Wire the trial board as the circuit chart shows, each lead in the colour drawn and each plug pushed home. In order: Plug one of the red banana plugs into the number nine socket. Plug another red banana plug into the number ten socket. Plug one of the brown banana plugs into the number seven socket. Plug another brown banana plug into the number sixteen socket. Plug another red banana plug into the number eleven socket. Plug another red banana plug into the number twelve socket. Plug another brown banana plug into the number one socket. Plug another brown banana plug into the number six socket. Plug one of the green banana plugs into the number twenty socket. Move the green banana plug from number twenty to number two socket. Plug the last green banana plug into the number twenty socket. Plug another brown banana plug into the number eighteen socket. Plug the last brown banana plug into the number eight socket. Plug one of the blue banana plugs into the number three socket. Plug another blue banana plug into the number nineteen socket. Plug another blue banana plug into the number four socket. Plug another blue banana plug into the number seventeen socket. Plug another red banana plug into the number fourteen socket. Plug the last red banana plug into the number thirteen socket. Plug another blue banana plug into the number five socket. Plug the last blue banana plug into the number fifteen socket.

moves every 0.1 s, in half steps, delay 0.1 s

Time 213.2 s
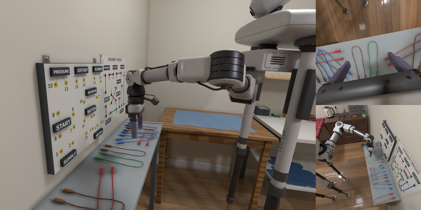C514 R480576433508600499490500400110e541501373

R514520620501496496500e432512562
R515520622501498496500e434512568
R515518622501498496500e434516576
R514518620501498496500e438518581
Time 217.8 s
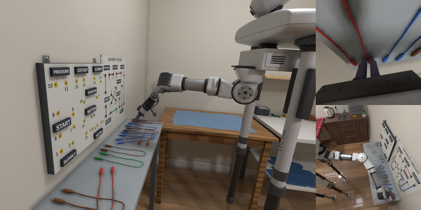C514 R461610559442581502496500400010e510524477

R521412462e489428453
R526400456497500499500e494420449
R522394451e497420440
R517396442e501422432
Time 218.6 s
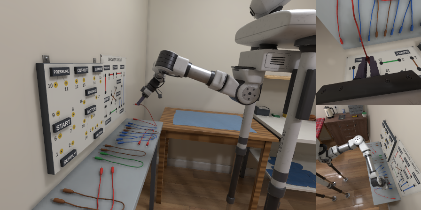C514 R467570537442582503495500400010e507499450

R484418413e507492401
R481424411498502501500e511502404
R480424412498504501500e516498408
R480424412e526482412
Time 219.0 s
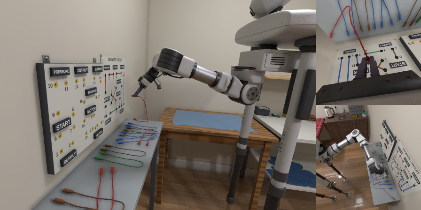C514 R464552518442581504493500400010e509498428

R482424413500502500500e524498419
R482424413500502500500e524508425
R481426411498502501500e531496429
R481424411498502501500e537484433
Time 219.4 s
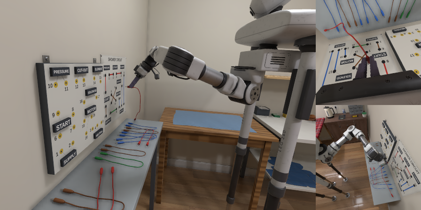C514 R459535499442581506491500400010e514497410

R482422413500502500500e539482439
R480424414500504500500e541482445
R480424414e540484449
R481426411500502500500e538488454
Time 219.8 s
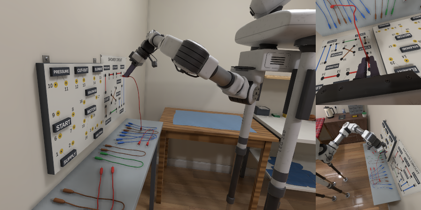C514 R455518479442581507488500401010e523493396

R485444404500502500500e540498449
R489470394e544512441
R493504389e548530434
R497534389e551544431
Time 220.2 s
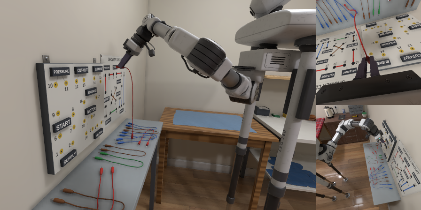C514 R453508457442581508487500401010e532493385

R501546392e554550434
R502548392e556552440
R502548392e558552445
R502548392e558552452
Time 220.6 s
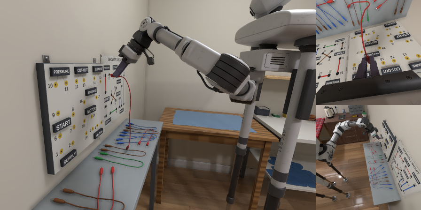C514 R453518433442581508487500401010e544504370

R502548392e556550459
R502546390e559550462
R502546390e553546470
R502546392e553544474
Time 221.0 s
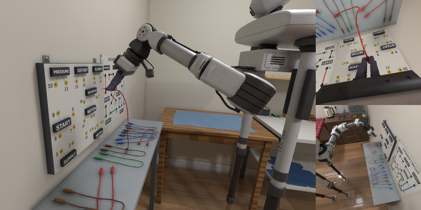C514 R454528409442581508487500401010e557515361

R499548393498502501500e544542481
R488548399e530538488
R452544430500500500500e489528504
R421540465e449512519
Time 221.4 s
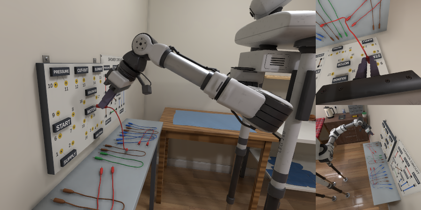C514 R452538387442581508486500401010e566525357

R422532492e442504523
R441516505e453502517
R466504507e471500514
R485500505e489498506
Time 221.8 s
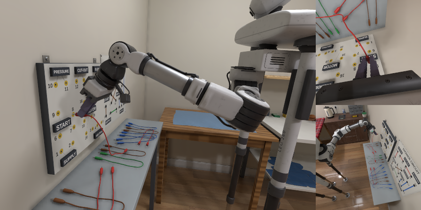C514 R438545385442581508486500401010e556527361

R494500502
hold
hold
hold
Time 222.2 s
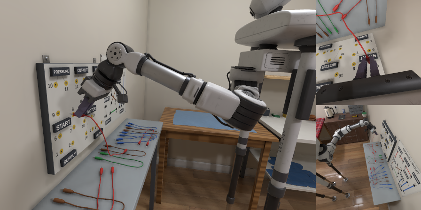C514 R436545385442581508486500401010e554526362

hold
R488500502
R475498502
R470498504
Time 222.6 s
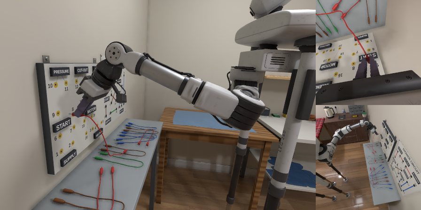C514 R435545385442581508486500401010e553526362

R470500504
R470500504501498502500
R470500504
R476504504
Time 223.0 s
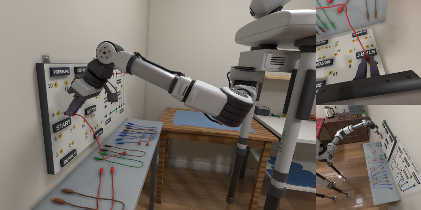C514 R428545386442581508487500401010e548525365

R486508502500500500500
R489504504
R492500502
R492498502
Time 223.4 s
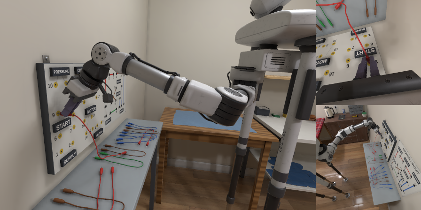C514 R425545386442581508487500401010e545525367

hold
R497500503
hold
hold
R495500504e496494501
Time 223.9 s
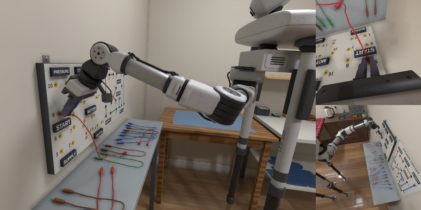C514 R425545386442581507487500401010e544525367

R489498504e493492504
R487500504
R485500505
hold
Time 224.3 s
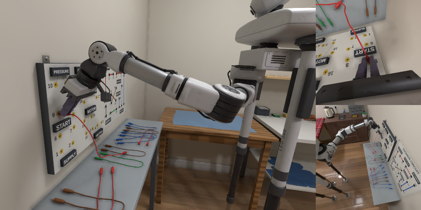C514 R424545386443582508487500401010e543524368

hold
hold
R483502506500500506500
R480502504501500508500
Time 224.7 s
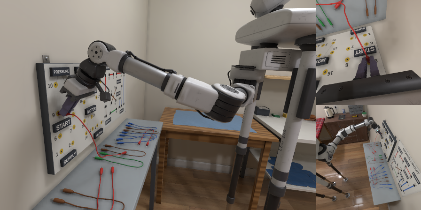C514 R424545386443582507487500401010e542524368

R483502506
hold
hold
R487502504502500506500
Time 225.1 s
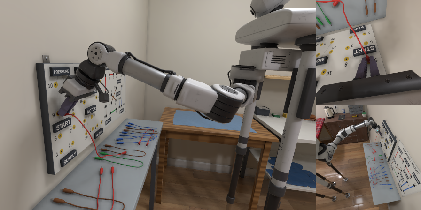C514 R423545386442581508487500401010e542524369

R485502505502500508500
R481500506502500506500
R477500506501500502500
R477500506499500504500
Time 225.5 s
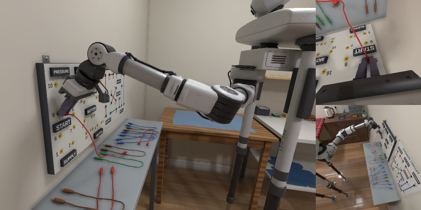C514 R422545386442581508486501401010e542525369

R478502505501500510500
hold
hold
R487502504499500504500
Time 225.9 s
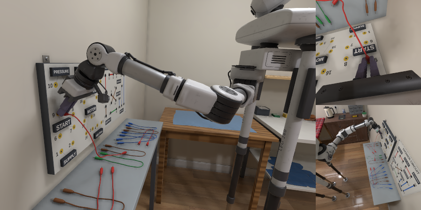C514 R422545386441580509486501401010e542525369

R493500504499500503500
R499500503500500500500
R505500503499500498500
R507500502
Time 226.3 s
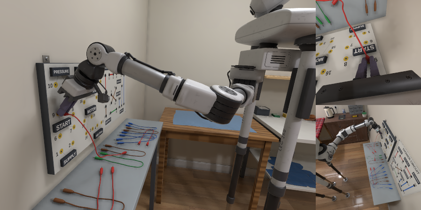C514 R422545386441581508486500401010e542525369

hold
hold
R507500502501500497516
hold
R507500502
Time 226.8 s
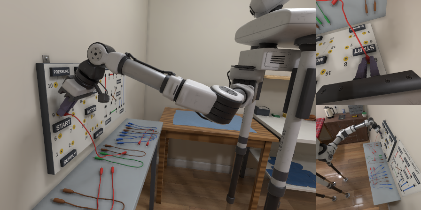C514 R422545387441580507487500401010e542525369

hold
hold
hold
R512486498
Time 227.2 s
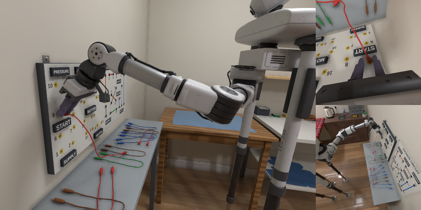C514 R423545387442581508487500401026e542525368

R534460495e522476484
R564452496500504500500e549478469
R594468497500510500500e569496459
R596502517499526498500
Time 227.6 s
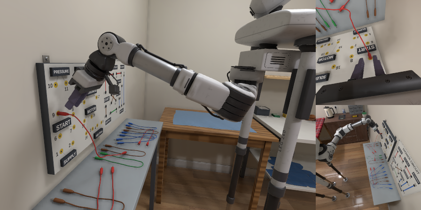C514 R433538386442581509485500401026e548522365

R571538550499550498500
R547566573499568496500
R537572581499572498500e499558503
R539570582501572497500e490554509
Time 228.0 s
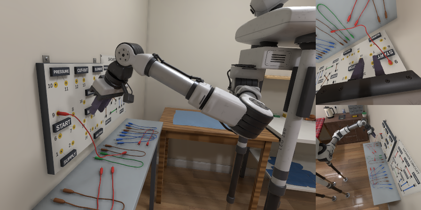C514 R447546397450581529448499414026e558531360

R540566577499572498500e483548514
R540566577499572498500e480540517
R541572575499572498500e473542521
R541568573499572498500e468536525
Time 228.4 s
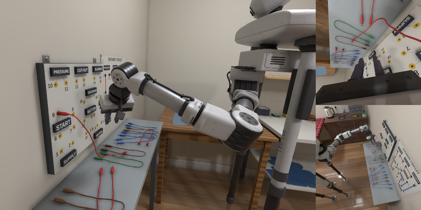C514 R456561415473582551412500453026e555541363

R541568573497572499500e465530528
R540568571498572501500e462528531
R539568569498570501500e459526535
R527576563500564500500e454524540
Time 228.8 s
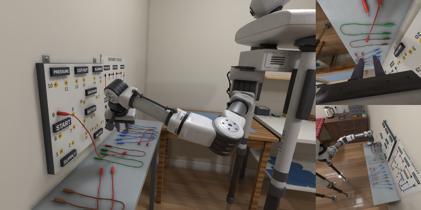C514 R465576431503582556400500506026e548548369

R503590554500554500500e449524548
R484590541498538501500e451522550
R473570521498518501500e464516539
R475542508e480510523
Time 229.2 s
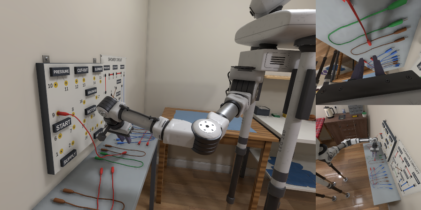C514 R465594442523583551409500541026e537554378

R485518501e490504509
R494504500
hold
R500500500500500500500
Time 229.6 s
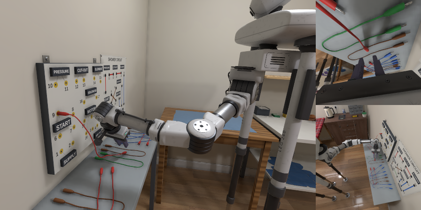C514 R462598442523583551409500541026e534555382

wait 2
R503512501491492505500
R505524503482484508500
R506532504477482507500
R503534503479484507500
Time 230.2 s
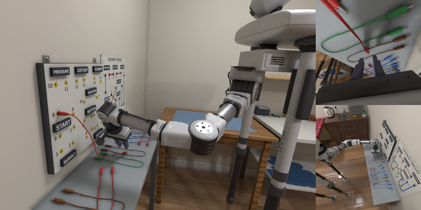C514 R463601442517587547407500536026e536556380

R503534501487490504500
R501530502494496502500
R500518500
R500506500
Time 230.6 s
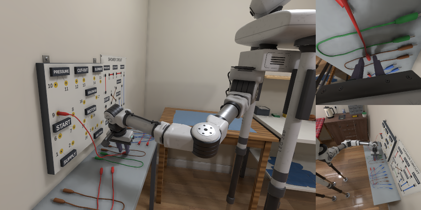C514 R463608443511592538404500528026e538557379

hold
R500500500500500500474
hold
hold
hold
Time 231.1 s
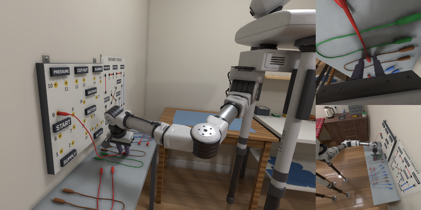C514 R463609443511592538404500528019e538558380

hold
hold
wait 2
R500470500e498480492
R500436500500498500500e494466489
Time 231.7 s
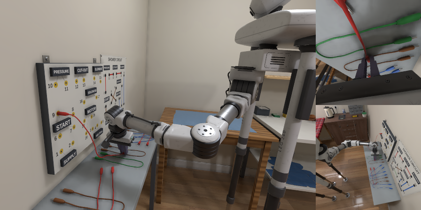C514 R463608443511592538404500528010e538558380

R499408492502492499500e499458484
R501396483504484499500e506460479
R498394467506470498500e518462471
R495400451508458499500e531468465
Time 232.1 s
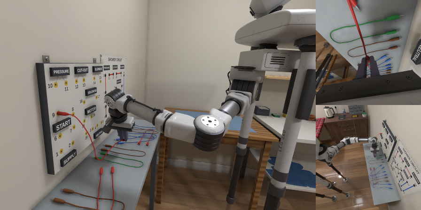C514 R463588440507591541402500519010e538549376

R491408440510446499500e542474461
R488412430511440501500e548478461
R488414426511438503500e551478462
R488414424512436504500e551476464
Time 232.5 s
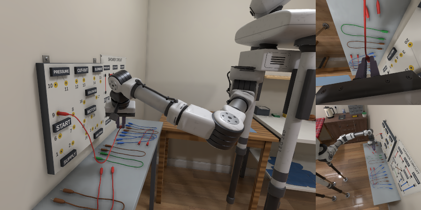C514 R461567426489588546403499477010e546543368

R488416426512436504500e547476470
R486416425510436505500e546470472
R485414423509436508500e542466476
R486414420509436508500e541462478
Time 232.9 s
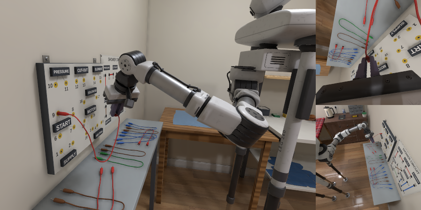C514 R458549409463583542425500434010e557537361

R488414420508436510500e538458481
R485416421506436511500e531452486
R473418423504440511500e511450494
R455426433503446510500e489448504
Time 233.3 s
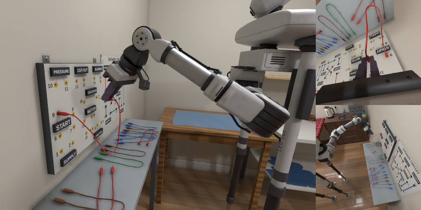C514 R455530391442578522464500407010e565528357

R426452465502464506500e454452519
R405480493501484504500e432464531
R414496507499494503500
R440498509
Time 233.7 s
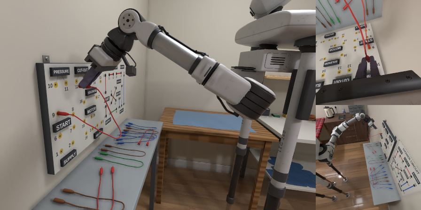C514 R438521384435576510486501401010e557518361

R468500506
R486500502
hold
hold
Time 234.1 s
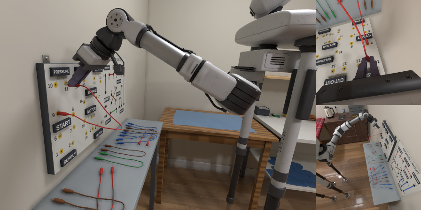C514 R432521385435575509487500401010e550516364

hold
hold
R490500501501500497500
R477498501
R472500503499500498500
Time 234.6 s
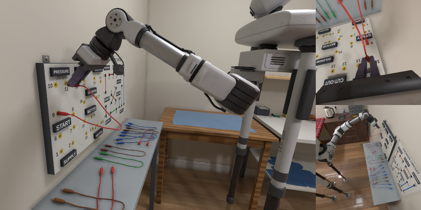C514 R431521385435576509486500401010e549516365

R473502502
R480504502
R485506501
R490504501
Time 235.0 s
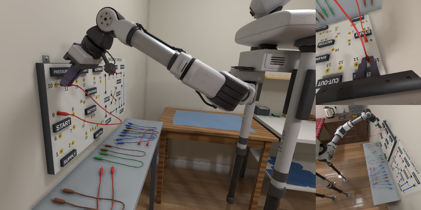C514 R426521386436577509486500401010e544515368

R494500502
R497498503
hold
hold
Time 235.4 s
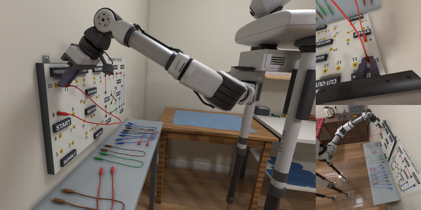C514 R425522386436577508487500401010e543515369

R490498503
R482498504501502502500
R478500505502502506500
R478500505501500510500e498506501
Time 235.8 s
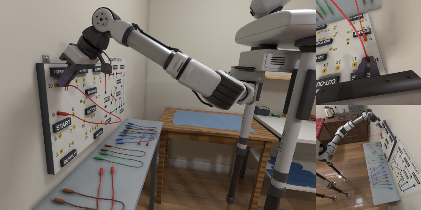C514 R423522386437577509486500401010e541515370

R477500506501500508500e493500504
R475498506501500502500e487490511
R477500506501500504500e490498508
R480500504501500510500
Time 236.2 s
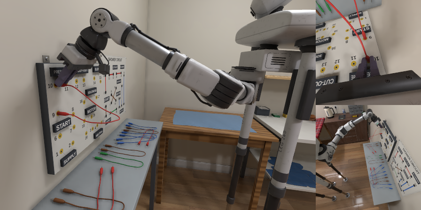C514 R422522386436577509486500401010e541514371

hold
hold
R487500504499500504500
R493500504499500503500
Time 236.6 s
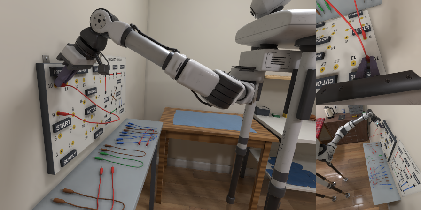C514 R421522386435576510486501401010e541515370

R499500503500500500500
R505500503499500498500
R505500503
hold
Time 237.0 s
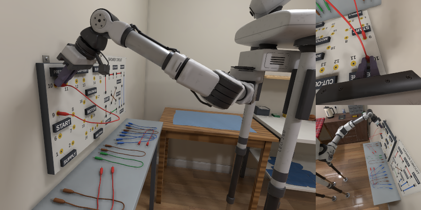C514 R421522386435576508487500401010e541515370

hold
R505500503501502497515
hold
hold
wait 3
